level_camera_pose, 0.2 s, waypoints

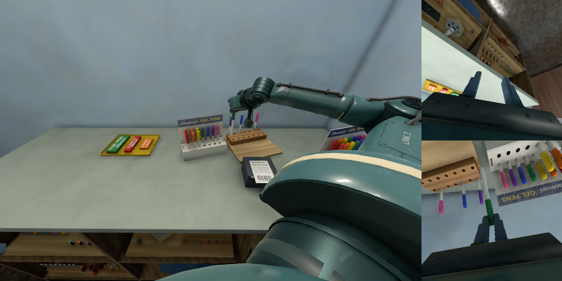R 104 253 586, -24 62 75, -96 -1 -29, 12. L -468 355 91, -22 90 37, -86 0 -50, 46. Base. Head -40 36. Camera 493, 0 58 81, 100 0 0
R526563396476562575404499471012 L383589273478590537414500450046 B500500500 E500500

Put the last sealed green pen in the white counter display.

R516564393476562575404498471009
